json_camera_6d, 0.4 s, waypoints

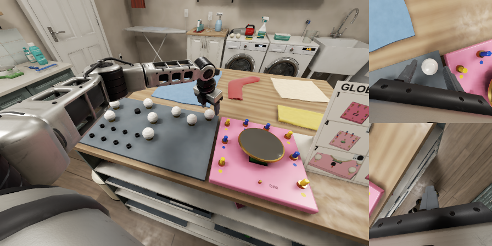R 462 294 182, 15 66 74, 53 58 -62, 0. L 116 -66 625, 26 54 80, 67 50 -55, 65. Base. Head 28 43. Camera 1351, 0 -73 -68
{"right": {"position": [0.462, 0.294, 0.182], "rotation": [0.834, -0.485, 0.264, 0.532, 0.578, -0.619], "gripper": 0.000}, "left": {"position": [0.116, -0.066, 0.625], "rotation": [0.698, -0.678, 0.229, 0.668, 0.503, -0.548], "gripper": 0.065}, "base": [0.000, 0.000, 0.000], "head": [0.489, 0.749]}

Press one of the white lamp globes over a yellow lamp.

{"right": {"position": [0.462, 0.294, 0.182], "rotation": [0.833, -0.486, 0.264, 0.532, 0.578, -0.619], "gripper": 0.000}, "left": {"position": [0.116, -0.043, 0.647], "rotation": [0.698, -0.679, 0.228, 0.668, 0.504, -0.547], "gripper": 0.065}, "base": [0.000, 0.000, 0.000], "head": [0.489, 0.749]}
